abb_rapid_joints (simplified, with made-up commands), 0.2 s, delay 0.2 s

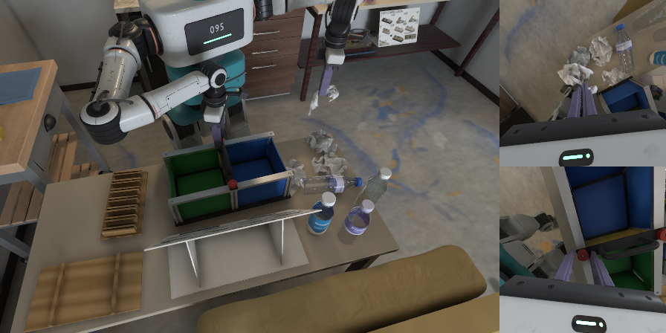R joints 84 35 -90 133 -96 91 -129, 291 -105 920, 0 0 -100, 73 -68 0, 38. L joints 104 58 -89 115 -77 98 -72, 398 251 1038, 0 -1 -100, 76 -65 0, 2. Torso joints 380. Base. Camera 892 -409 1616, -50 36 -79, 58 82 1
T_ROB_R: MoveAbsJ [84.0,35.3,-90.1,133.2,-95.7,91.0,-129.3], v10, fine, tool0;
T_ROB_R: g_MoveTo 37.7;
T_ROB_L: MoveAbsJ [103.8,58.3,-88.8,115.3,-77.5,98.1,-72.5], v10, fine, tool0;
T_ROB_L: g_MoveTo 2.3;
Set_torso [380.0];
Set_base [0.0,0.0,0.0];

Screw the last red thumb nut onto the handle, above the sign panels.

T_ROB_R: MoveAbsJ [84.0,35.3,-90.1,133.1,-95.7,91.0,-129.2], v10, fine, tool0;
T_ROB_R: g_MoveTo 0.0;
T_ROB_L: g_MoveTo 0.0;
Set_base [0.1,0.0,0.0];
